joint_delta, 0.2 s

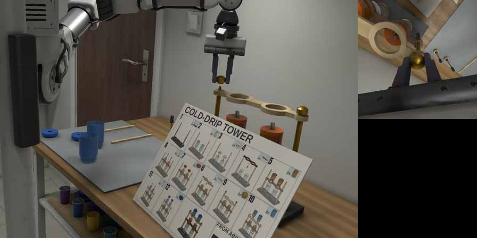R joints -32 113 87 88 66 94 -93, 758 -143 324, 0 -1 -100, -58 82 -1, 27. Torso joints 682. Base. Camera -218 -710 548, 77 56 -30, 60 -79 8

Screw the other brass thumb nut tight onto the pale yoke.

R501494507487507499515492
